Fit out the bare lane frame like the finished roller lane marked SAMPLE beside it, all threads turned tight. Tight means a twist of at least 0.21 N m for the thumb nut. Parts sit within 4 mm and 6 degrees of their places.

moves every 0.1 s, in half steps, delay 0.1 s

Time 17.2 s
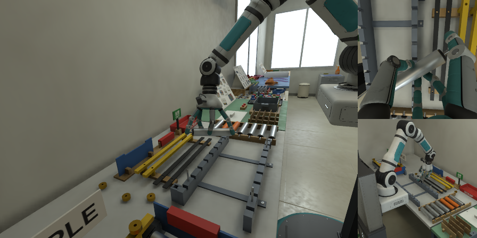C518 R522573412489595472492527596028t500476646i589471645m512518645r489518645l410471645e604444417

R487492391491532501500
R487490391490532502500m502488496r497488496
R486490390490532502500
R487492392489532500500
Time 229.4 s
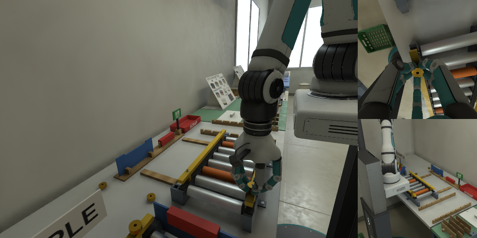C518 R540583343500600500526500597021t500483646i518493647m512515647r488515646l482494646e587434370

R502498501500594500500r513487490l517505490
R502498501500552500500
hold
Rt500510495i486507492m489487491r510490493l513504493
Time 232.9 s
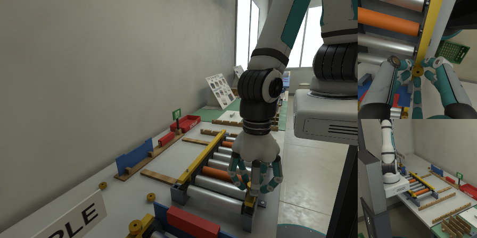C518 R540582343500600500540500408034t500475647i524492647m515521647r485520647l476492647e587433371

R502500501500392500500
R502498501499392502500
R502498501499392502500
R502498501500392500500
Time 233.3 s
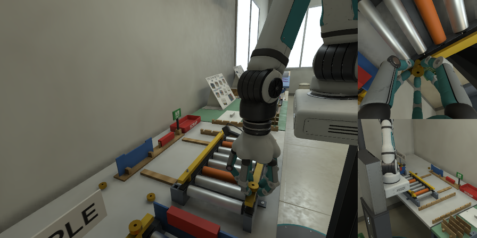C518 R540582343500600500593500464034t500475647i524492647m515521647r485520647l476492647e587434371

R502500501502394501500
R502498501500424500500
R504498502500466500500
hold
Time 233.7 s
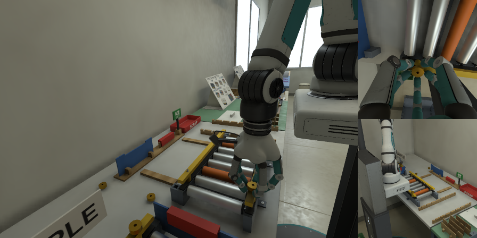C518 R540582343500600500596500527034t500475647i524492647m515521647r485520647l476492647e587434370

hold
Rt500501500i499501500m499499500r501499500l501501500
R500498500t500504500i495502500m497496500r503496500l504502500
R500500500500506500500t500505500i494502500m497495500l505502500
R502500501500518500500t500505500i494502500m496495500r503495500l505502500
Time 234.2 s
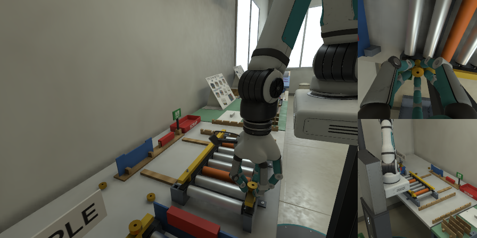C518 R540582343500600500596500527030t500477647i522493647m514519647r487518647l478493647e587434370

R501498503500552500500t500505500i494502500m496495500r501499500l505502500
R501498503499588502500t500505500i499500499m499499499l505502500
R502500501499606502500t500501499i496502498m497497498r502497498l503500499
R502500501498608499500t500505497i489505494m492490494r507490494l510502494
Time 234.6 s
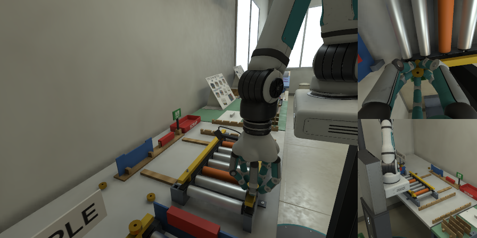C518 R540582343499600500598501481024t500482647i519493648m513517648r488518648l482495648e587433371

R501500503498608499500t500510494i482507490m488485490r510485491l516504490
R501498503500610500500t500513493i480509488m486483488r512484489l519505488
R502498501500610500500
R502498501500610500500t500511494r512485490
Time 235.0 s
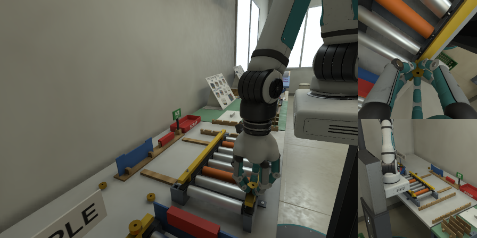C518 R540583343500600500555500417021t500483646i517493647m512515647r488515646l483495646e587434371

R502496501500610500500l518504489
R502496501500610500500
R502498501500610500500
R502498501500608500500
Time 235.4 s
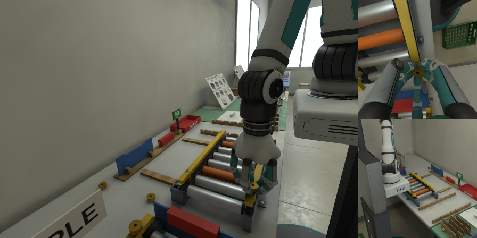C518 R540583344500600500478500402021t500482646i517493647m512515647r489515646l483495646e587434371

R502496501499608502500
R502496501499610502500
R500496500498610499500i482510488r512486490l519503489
R500496500498608499500
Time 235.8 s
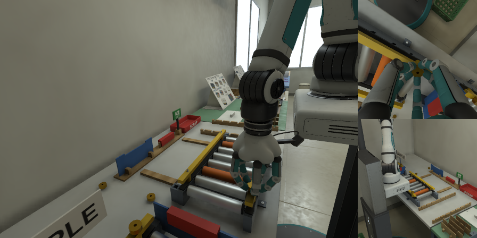C518 R540583343500600500415500448021t500482646i517493647m512515647r488515646l483495646e587434371

R500496500500606500500
R500496500500606500500
R500496500500608500500
R500496500499608502500
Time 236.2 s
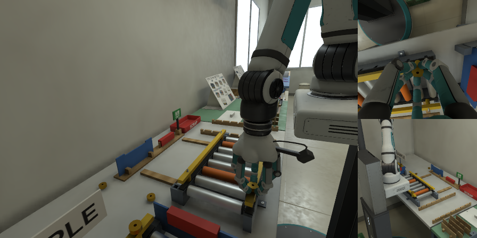C518 R540583343500600500403500524021t500482646i517493647m512515647r488515646l483495646e587434370

R500496500499608502500
R500496500500610500500t500512493i482511488r513487490
R500496500500610500500
R500496500500610500500
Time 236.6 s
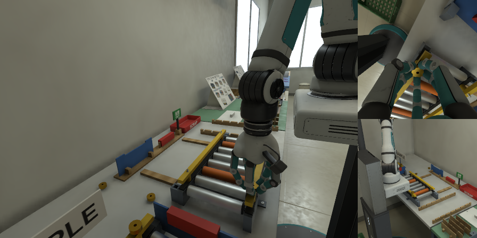C518 R540583343500600500449500586021t500482646i517493647m511515647r488515646l483495646e587434370

R500496500499610502500
R499496502499610502500
R499496502498608499500
R499496502498608499500
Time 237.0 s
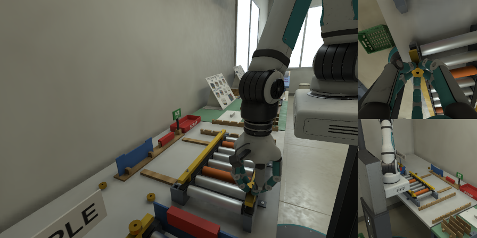C518 R540583343500600500527500596021t500483646i517493647m511515647r488515647l483495646e587434370

R500496500500594500500
R502496501500552500500
R502496501500516500500t500511494i482510489r514487490
Rt500510494i484510490m488485489r513489491l518503490
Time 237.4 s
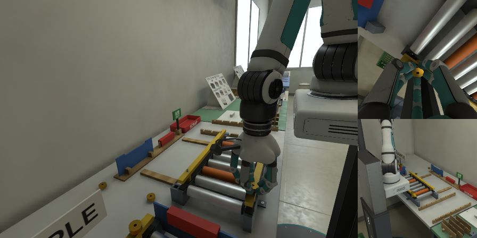C518 R540583343500600500572500569021t500483646i517493647m511515647r488515647l483495646e587434370

Rt500507497i488509493m490488492r511492494l514501493
Rt500504498i492505496m494493496r507495497l509501496
Rt500501499i498501499m499498499r501499499l502500499
Rt500500499i500500499m500500499r500500499l500500499
R501496503499498502500t500500499m500500499l500500499
R501496503499494502500t500499500i500500499r500500499l500500499
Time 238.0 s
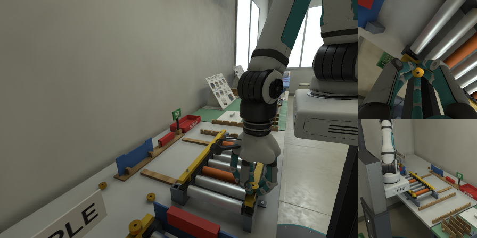C518 R540583343500600500572500570025t500481646i519493647m513517648r487517647l481495647e587434370

R502496501500486500500t500499500i501500500m500501500l499500500
R502496501500466500500t500496500i504499500m502503500r498503500l497499500
R502498501500432500500t500495500i505499500m503504499r498504500l495498500
R504498502500404500500r498504500l496498500
